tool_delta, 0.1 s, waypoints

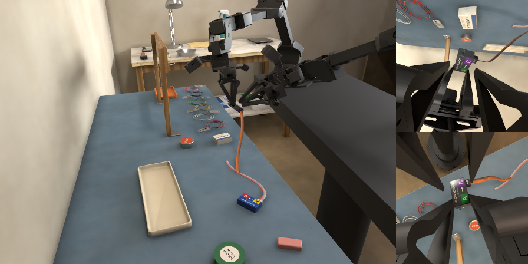R 84 292 775, 14 98 -15, 4 -16 -99, 24. L 121 295 776, -92 39 -11, 6 -13 -99, 40. Camera 418, -2 45 89, 100 4 0

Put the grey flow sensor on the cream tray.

R500501500499500501490 L500500500500500500494
